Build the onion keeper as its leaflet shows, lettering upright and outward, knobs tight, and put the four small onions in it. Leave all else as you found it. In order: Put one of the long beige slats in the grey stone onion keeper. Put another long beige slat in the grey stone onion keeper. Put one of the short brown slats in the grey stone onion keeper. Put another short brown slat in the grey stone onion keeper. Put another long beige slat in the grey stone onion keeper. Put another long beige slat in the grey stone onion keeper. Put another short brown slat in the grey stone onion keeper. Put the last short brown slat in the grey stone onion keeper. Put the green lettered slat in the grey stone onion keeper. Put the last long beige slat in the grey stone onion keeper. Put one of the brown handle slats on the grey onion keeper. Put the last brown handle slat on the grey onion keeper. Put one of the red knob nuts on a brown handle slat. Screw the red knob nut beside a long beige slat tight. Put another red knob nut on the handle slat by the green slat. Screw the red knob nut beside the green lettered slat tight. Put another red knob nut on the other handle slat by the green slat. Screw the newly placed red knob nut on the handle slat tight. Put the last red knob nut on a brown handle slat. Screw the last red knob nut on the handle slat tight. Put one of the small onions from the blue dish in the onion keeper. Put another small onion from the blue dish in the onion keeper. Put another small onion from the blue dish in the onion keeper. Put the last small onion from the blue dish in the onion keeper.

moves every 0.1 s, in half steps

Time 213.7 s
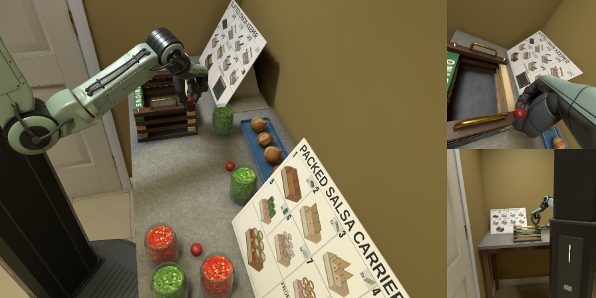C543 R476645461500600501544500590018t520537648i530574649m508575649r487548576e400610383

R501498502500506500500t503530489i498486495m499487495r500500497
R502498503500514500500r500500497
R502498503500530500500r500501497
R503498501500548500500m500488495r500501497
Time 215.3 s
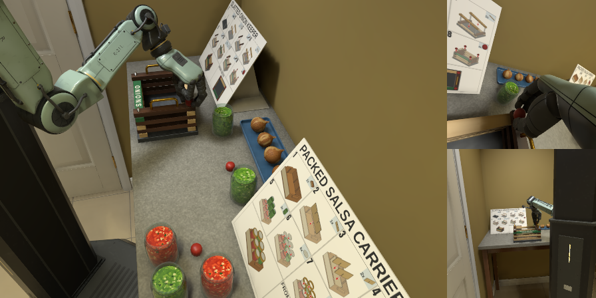C543 R477645461500600501591500459021t518535649i531574650m508576650r486552567e405609396

R501500497498504501500t501500500
R499500498i500502500m500501500
Rt501501499m500501500
Rt500498499i500504500m500504500
Rt500495499i500507500m500506500r500498504
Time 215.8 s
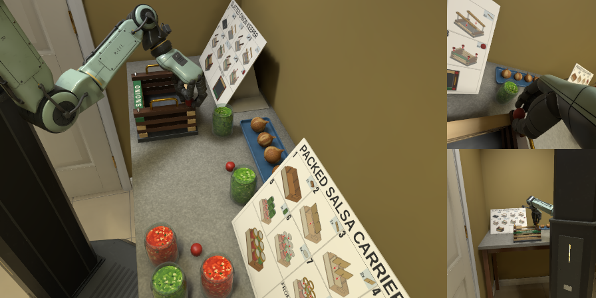C543 R477645461500600501591500459025t519534648i531577650m508578649r486552567e405609397

Rt500495500i500505500m500504500r501497508
R500500500501496502500t500500501i499500500m500499500r501497508
R500500500500468500500i500498500m500498500r500499506
R500500500500438500500r500500504
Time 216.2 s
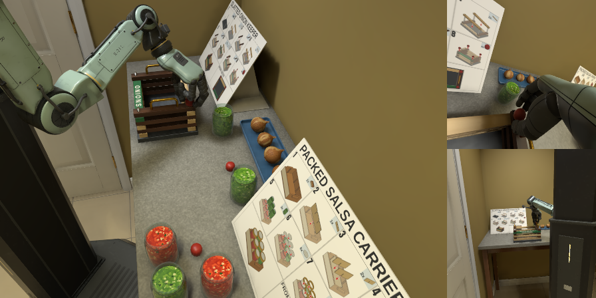C543 R477645461499600501595501468030t519531649i531580650m508580649r487549576e404609395

R498500497500426500500r500500503
R498498497502428499500
R501500497503432498500r500500501
R500502500502436499500
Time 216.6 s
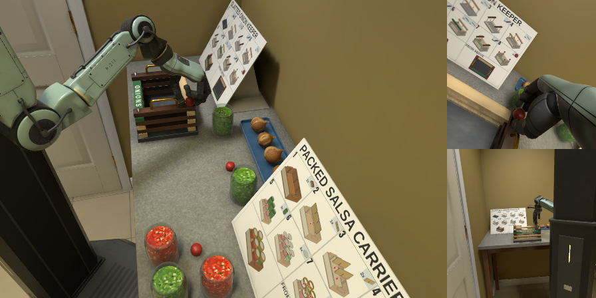C543 R477645461499600500598501522028t520533649i531580650m508580649r487549579e399610384

R499502498502438499500
R499500498502440499500
R499500498502442499500
R501500497502442499500
